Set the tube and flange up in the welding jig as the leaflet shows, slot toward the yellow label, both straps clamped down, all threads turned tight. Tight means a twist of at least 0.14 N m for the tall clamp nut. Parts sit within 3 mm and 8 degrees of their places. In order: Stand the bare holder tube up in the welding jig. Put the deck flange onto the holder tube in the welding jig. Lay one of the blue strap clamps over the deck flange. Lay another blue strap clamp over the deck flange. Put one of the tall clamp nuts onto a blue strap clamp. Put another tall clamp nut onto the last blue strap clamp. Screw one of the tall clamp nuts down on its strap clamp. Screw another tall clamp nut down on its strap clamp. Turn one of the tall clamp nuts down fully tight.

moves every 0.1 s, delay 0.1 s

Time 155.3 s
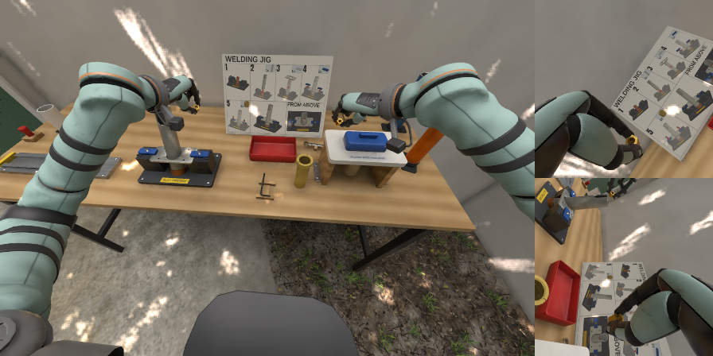C552 R543571346495589546421468553002t513530604i513550605m506538553e619567269 L452565356505589546468545417003t513472604i513452606m506462552e395580283 E505545

B501568501
B501566501
B500562501
B500558501
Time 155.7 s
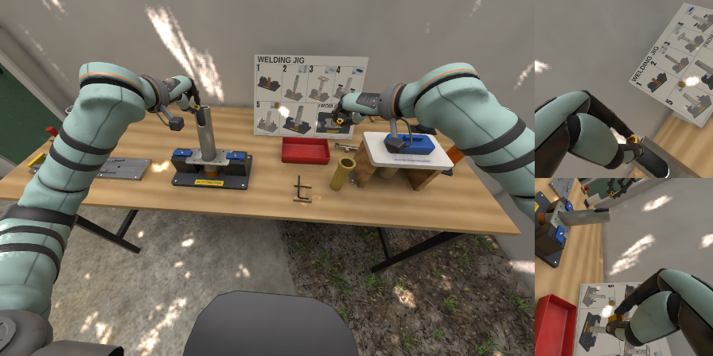C552 R543571346495589546421468553002t513530604i513550605m506538553e619567269 L452566356505589546468545417003t514472604i513452606m506462552e395580283 E505545

B500553501
B500547501
B500542501
B500535501
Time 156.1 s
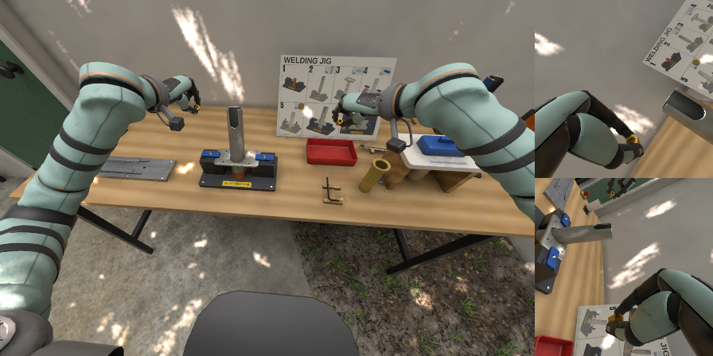C552 R544571346495589546421468553002t513530604i513550605m506538553e618567269 L452565356505589546468545417003t514472604i513452606m506462552e394580284 E505545

Lt500488496i502513495 B500528500
B500520500
B500512500
R503499498
